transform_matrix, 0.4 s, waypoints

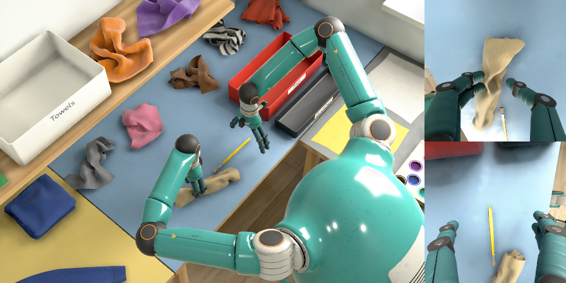R 474 -158 51, 0 0 -100, -100 4 0, 126, tips 0 -75 146, 12 74 147, -12 74 147. L 495 113 48, 1 0 -100, 97 -24 1, 37, tips 0 27 145, 12 -26 147, -12 -26 147. Base. Camera -194 726 1614, 39 -41 -82, -76 -65 -4
right matrix: -0.043 -0.999 0.002 0.474 -0.999 0.043 -0.003 -0.158 0.003 -0.002 -1.000 0.051; gripper: 0.126; thumb: 0.000 -0.075 0.146; index: 0.012 0.074 0.147; middle: -0.012 0.074 0.147
left matrix: 0.243 0.970 0.010 0.495 0.970 -0.243 -0.002 0.113 0.000 0.010 -1.000 0.048; gripper: 0.037; thumb: 0.000 0.027 0.145; index: 0.012 -0.026 0.147; middle: -0.012 -0.026 0.147
base: 0.000 0.000 0.000

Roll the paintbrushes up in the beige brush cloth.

left matrix: 0.277 0.961 0.007 0.501 0.961 -0.276 -0.024 0.129 -0.021 0.014 -1.000 0.071; gripper: 0.053; thumb: 0.000 0.036 0.145; index: 0.012 -0.035 0.147; middle: -0.012 -0.034 0.147
